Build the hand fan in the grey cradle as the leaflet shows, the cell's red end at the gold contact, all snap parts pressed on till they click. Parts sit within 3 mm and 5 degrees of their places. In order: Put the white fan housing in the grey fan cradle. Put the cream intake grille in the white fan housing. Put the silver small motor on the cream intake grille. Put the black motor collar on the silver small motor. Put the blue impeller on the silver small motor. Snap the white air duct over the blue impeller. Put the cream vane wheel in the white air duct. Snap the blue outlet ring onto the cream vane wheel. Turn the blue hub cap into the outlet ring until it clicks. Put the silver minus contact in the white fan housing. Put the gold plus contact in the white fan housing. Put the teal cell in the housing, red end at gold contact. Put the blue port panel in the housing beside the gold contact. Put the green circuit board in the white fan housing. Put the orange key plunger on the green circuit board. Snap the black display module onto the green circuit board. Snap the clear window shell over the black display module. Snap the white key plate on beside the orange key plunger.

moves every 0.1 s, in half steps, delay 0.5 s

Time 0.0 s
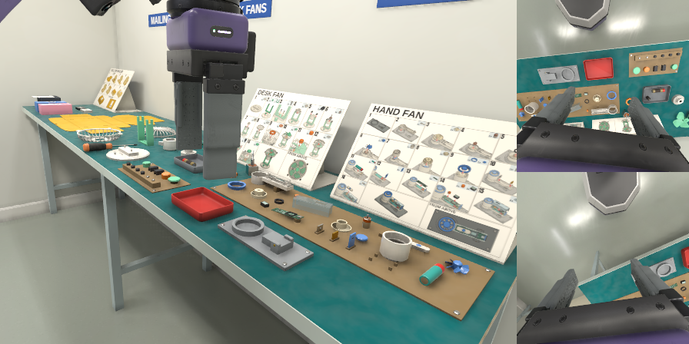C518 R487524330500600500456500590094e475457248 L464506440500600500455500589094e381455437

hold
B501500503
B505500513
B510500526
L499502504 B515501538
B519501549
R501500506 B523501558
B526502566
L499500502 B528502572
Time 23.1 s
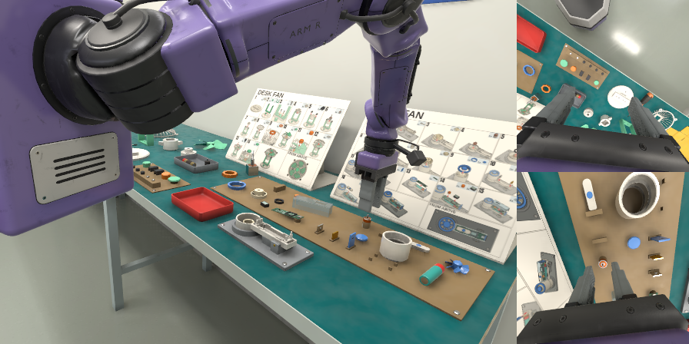C518 R568575422501600500427500432032e534475360 L397506492500600500409500542094e334456437

hold
R500500500
hold
hold
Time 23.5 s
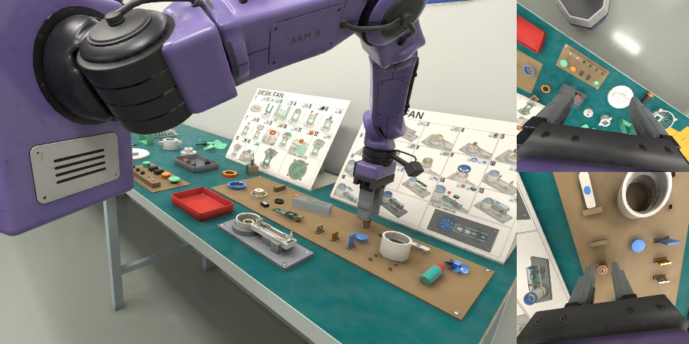C518 R568580423500600500427500432032e535478361 L397506492500600500409500542094e334455437

R500500500500500500476
hold
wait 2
R500490500
R500474500
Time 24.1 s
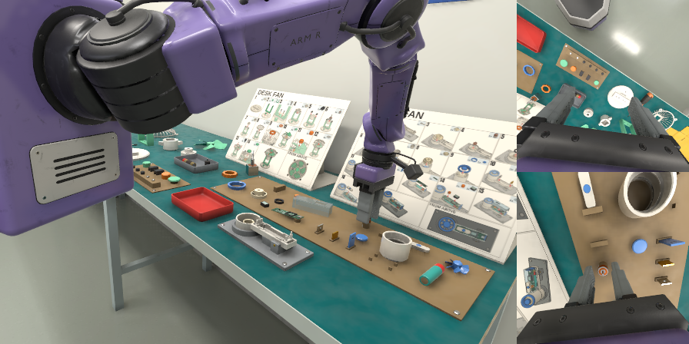C518 R568580423501600500427500432017e535478361 L397506492500600500409500542094e334456437

R482456497e490466486
R451448490e484448477
R415452485e477436469
R387466479499500502500e475438470
R372480476e470442477
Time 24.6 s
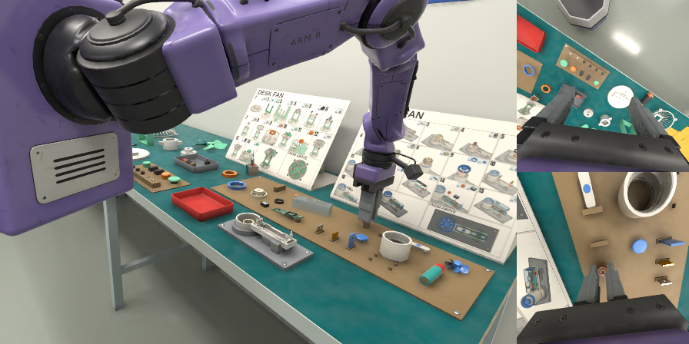C518 R568580423501600500427500432016e535477361 L397506492500600500409500542094e334456437

R366490475
R366492475
R365490473
R365490473
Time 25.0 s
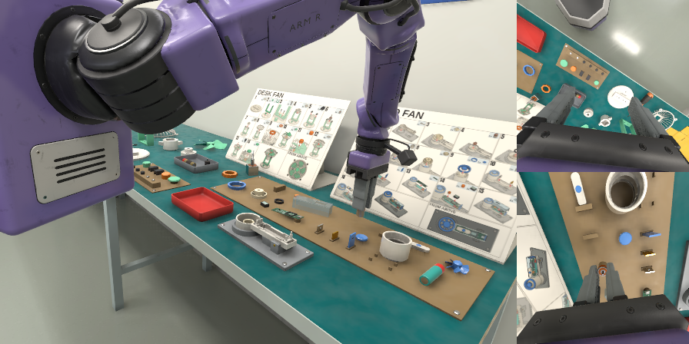C518 R559571421501600501427501432016e531467356 L397506492500600500409500542094e334455437

R365490473
R369494474
R372502476
R395514480e461478534
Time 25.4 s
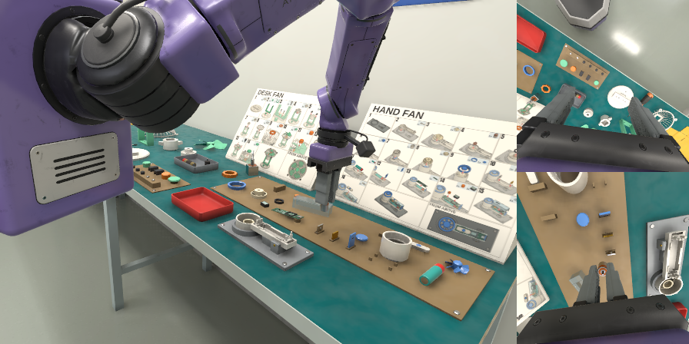C518 R532569416501600500427501432016e525458354 L397506492500600500409500542094e334455437

R429526487
R461528492
hold
hold
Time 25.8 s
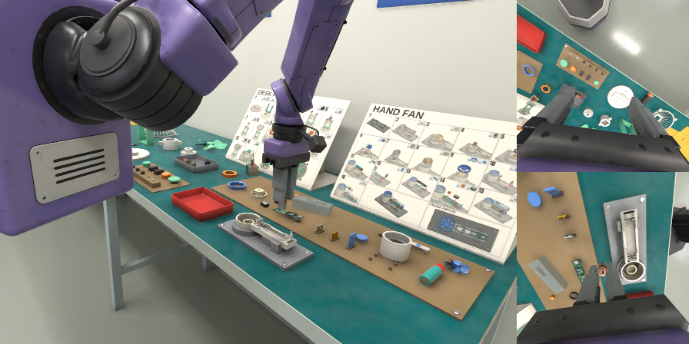C518 R512567412501600500427500432016e518451355 L397506492500600500409500542094e334455437

hold
hold
hold
R500508500
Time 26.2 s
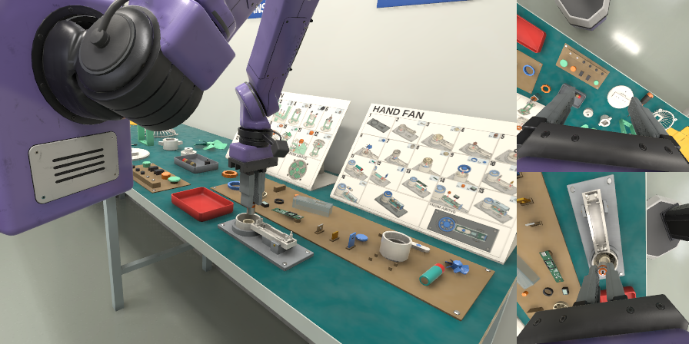C518 R499571410500600500427500432016e514450361 L397506492500600500409500542094e334455437

R501518498
R501526498
R501528498
R500524500
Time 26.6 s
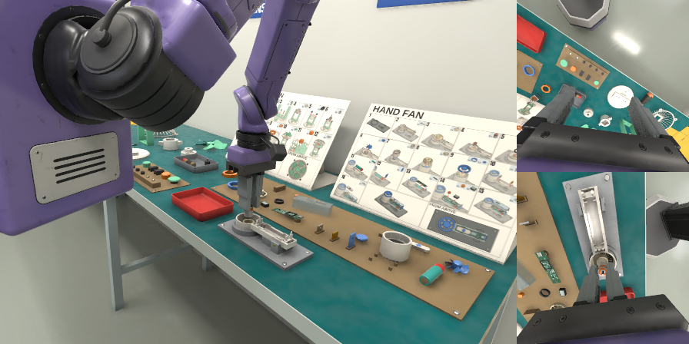C518 R499572410500600500427500432016e514450361 L397506492500600500409500542094e334455437

R500516500
R500508500
hold
hold
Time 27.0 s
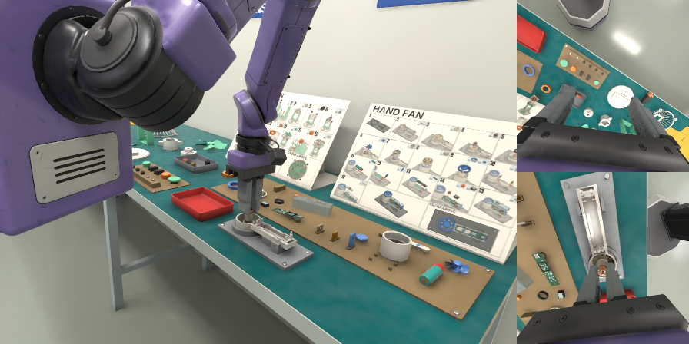C518 R499576410500600500427500432016e514452365 L397506492500600500409500542094e334455437

hold
R500500500500500500510
R500500500500500500509
hold
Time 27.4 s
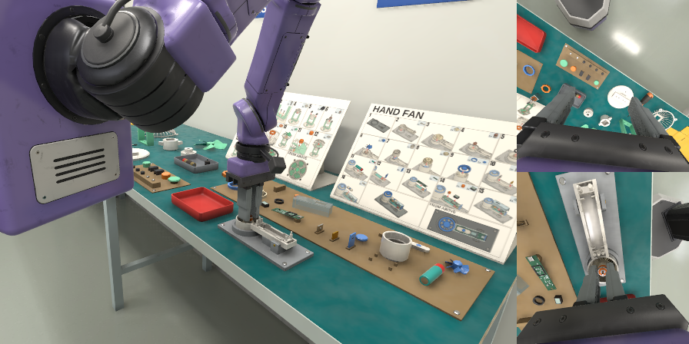C518 R499578410500600500427500432016e514453366 L397506492500600500409500542094e334455437

hold
R500492500
R500476500
R500448500
R502418504
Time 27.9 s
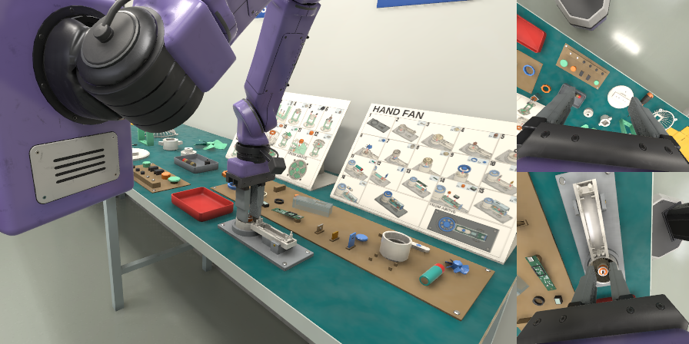C518 R499578410500600500427500432025e514453366 L397506492500600500409500542094e334455437

R512416525500498500500
R526444560500492500500
R542486590500490500500
R549520608499488502500
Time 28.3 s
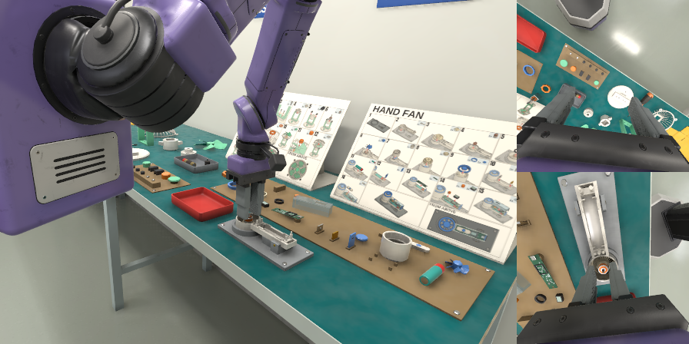C518 R499574410500600500427500432025e514451363 L397506492500600500409500542094e334455437

R551538612500488500515
R549544611500486500500e508562586
R549544608501486498500
R547546604501488498500
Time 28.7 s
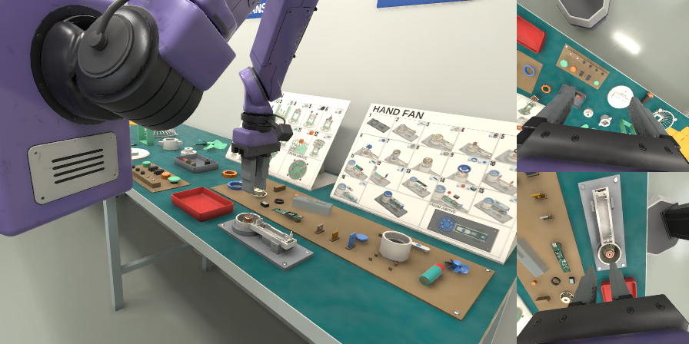C518 R504563421500600500430500428025e516451359 L397506492500600500409500542094e334455437

R541544588503490500500
R531540563503492500500
R518528537
R508514516
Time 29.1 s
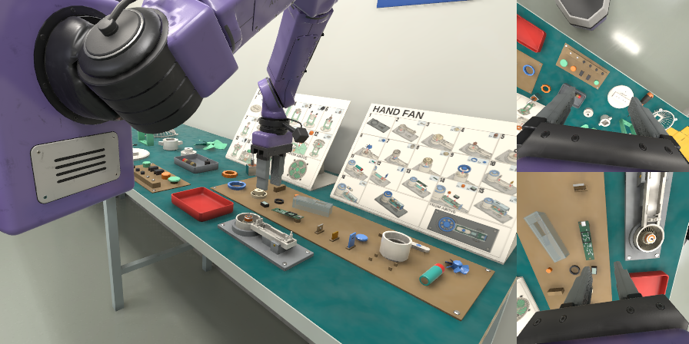C518 R512570438500600499436499423040e518462374 L397506492500600500409500542094e334455437

hold
hold
hold
hold
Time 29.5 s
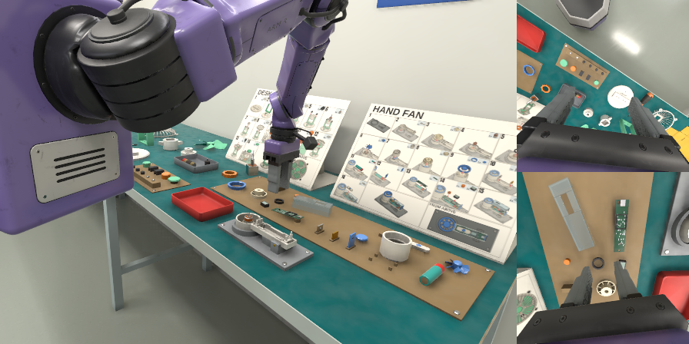C518 R518577451500600499440499420040e518472383 L398506492500600500409500542094e334455437

R500510500
R500518500
R502530501
R502534501
R500532500
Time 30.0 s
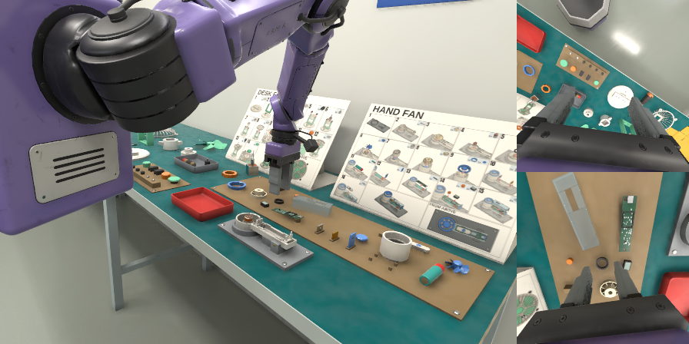C518 R518578451500600500440500420040e518473384 L397506492500600500409500542094e334455437

R500522500
hold
hold
R500500500
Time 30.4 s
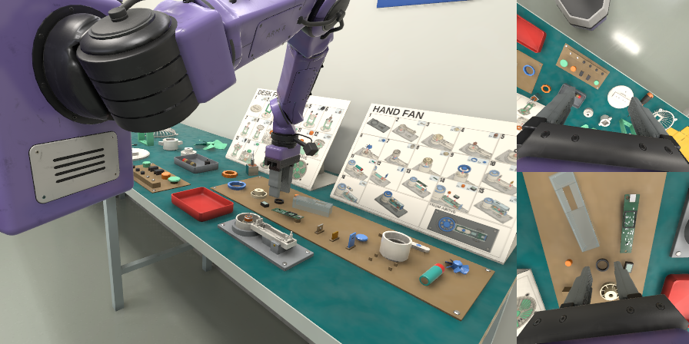C518 R519581452500600500440500420040e518476385 L397506492500600500409500542094e334455437

hold
hold
R500500500500500500474
hold
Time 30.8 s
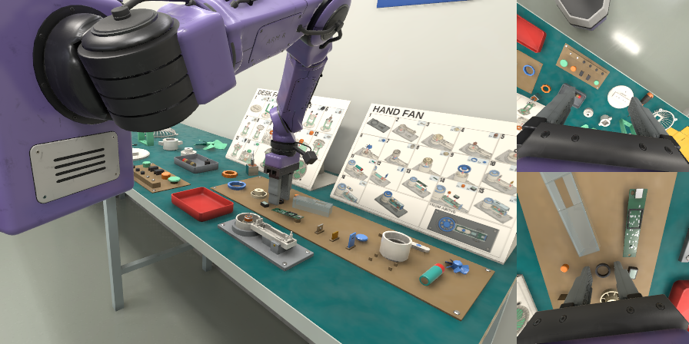C518 R519585452500600500440500420040e518477386 L397506492500600500409500542094e334455437

hold
hold
R500492500
R500476497
R491464479500502500500
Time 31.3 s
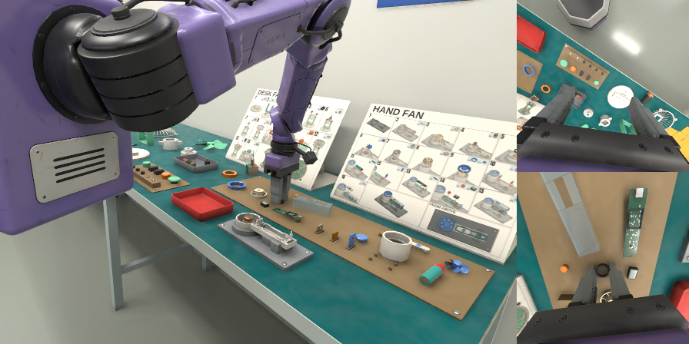C518 R519585452500600500440500420025e518477386 L397506492500600500409500542094e334455437

R475458446500506500500
R459460415500510500500e499428446
R452462395499512502500e495424438
R447466387497514500500
R447468384497514500500
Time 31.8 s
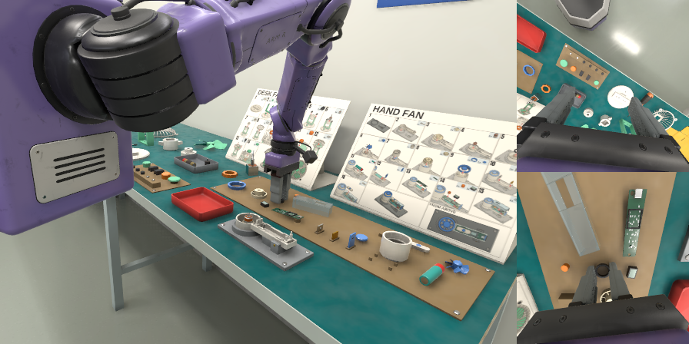C518 R519583451500600500440500420024e519475384 L397506492500600500409500542094e334455437

R447470387497514500500
R449474388499512502500
R456486406499510502500
R468502431497508500500
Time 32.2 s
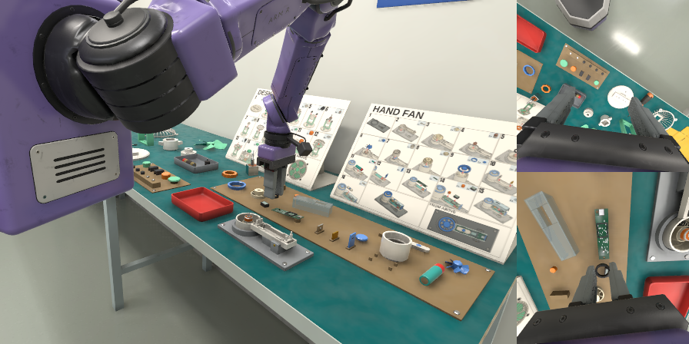C518 R512576437500600501435501424024e518461374 L397506492500600500409500542094e334455437

R482510460497506500500
R493510483
hold
hold
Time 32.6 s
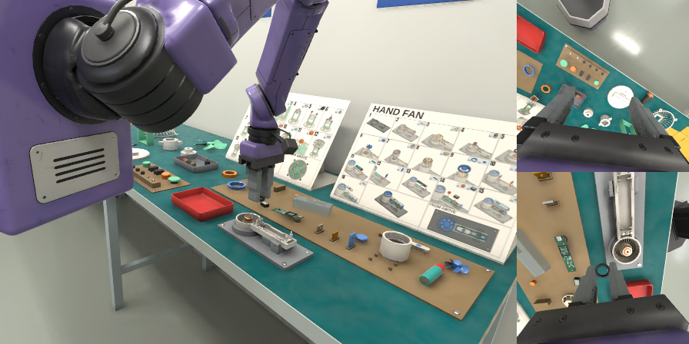C518 R502570417500600501429501430024e515451362 L397506492500600500409500542094e334455437

hold
hold
R500508500
R500518500
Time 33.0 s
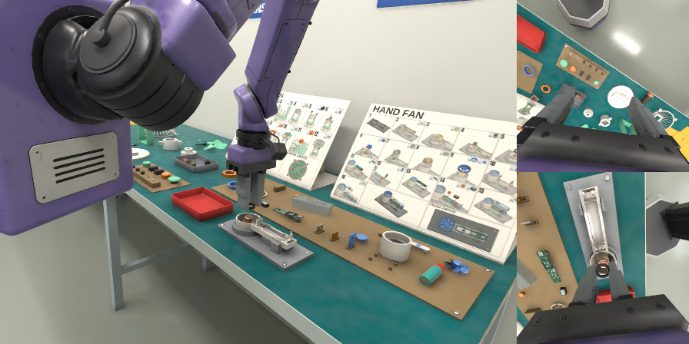C518 R499572410500600500427500432024e514450361 L397506492500600500409500542094e334455437

R500528500
R500530500
R500526500
R500518500
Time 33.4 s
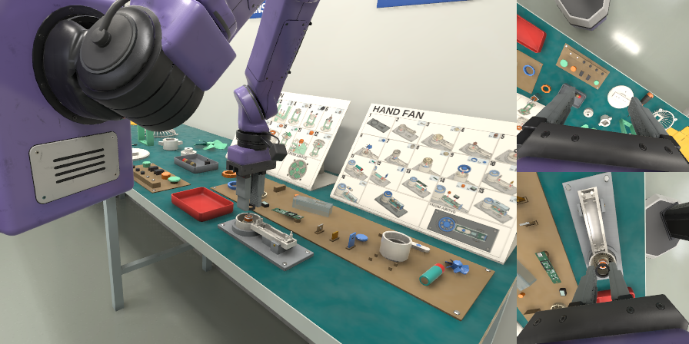C518 R499572410500600500427500432024e514450361 L397506492500600500409500542094e334455437

R500510500
hold
hold
R498502499500500500510
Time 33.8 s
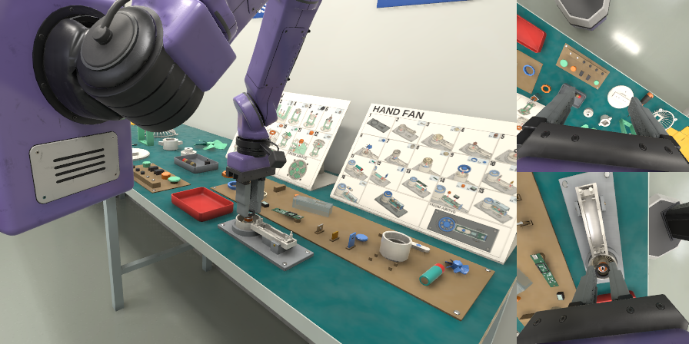C518 R499576410500600500427500432024e514452365 L397506492500600500409500542094e334455437

R498502499500500500508
hold
hold
R500498500
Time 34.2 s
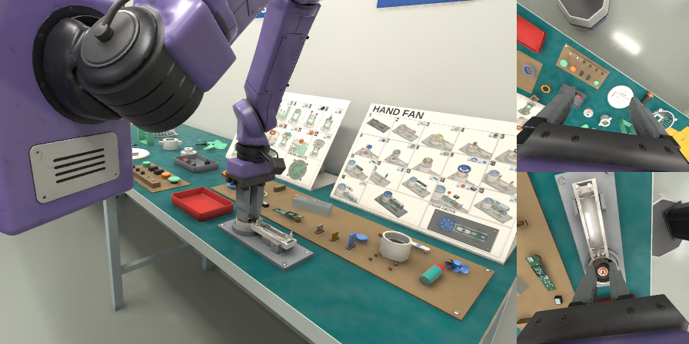C518 R499578410500600500427500432024e514453367 L397506492500600500409500542094e334455437

R500486500
R502466501
R503434500
R512410496e499468421
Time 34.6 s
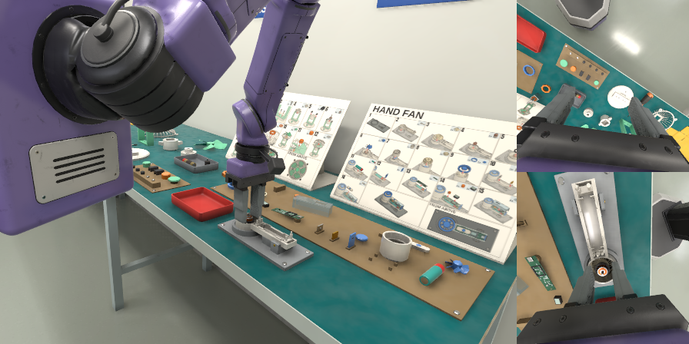C518 R499578410500600500427500432032e514453367 L397506492500600500409500542094e334455437

R542418488500498500500
R578444479500496500500
R604478473499494502500
R618504471497494500497
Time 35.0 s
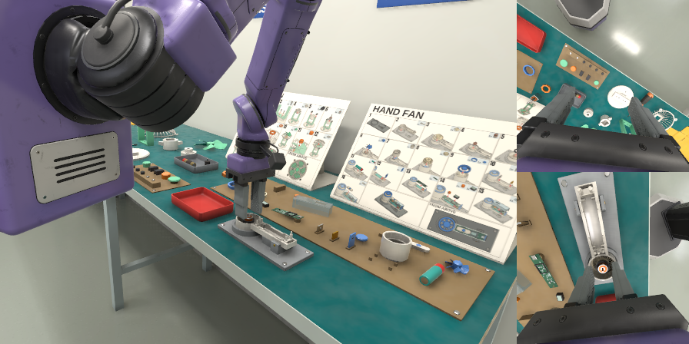C518 R499573410500600500427500432032e514450362 L397506492500600500409500542094e334455437

R624518470498494499500
R625522468500494497500
R623520467500494497500
R623520467498494499500
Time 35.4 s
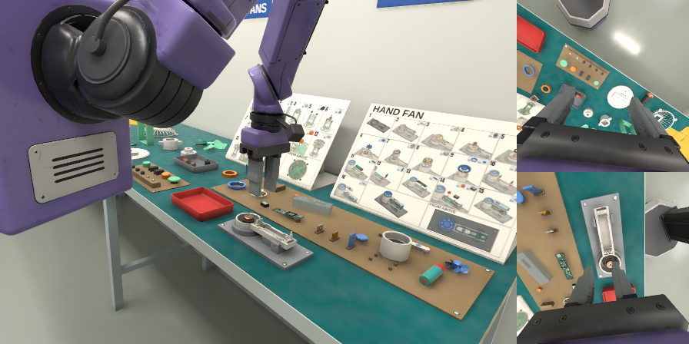C518 R510561407500600501428500430032e518448346 L397506492500600500409500542094e334455437

R626522466498494499500e528532481
R626524466498494499500
R625522468500494497500
R625522468500494497500
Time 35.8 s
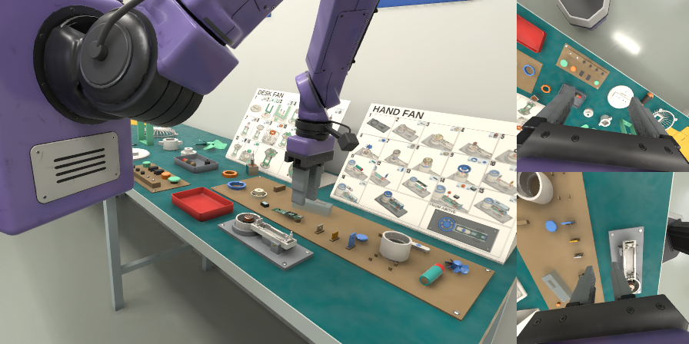C518 R532564402499600500431500428029e524454339 L397506492500600500409500542094e334455437

R626522466500494497500
R626522466498494499500
R626522466498494499500
R625522468501494498500
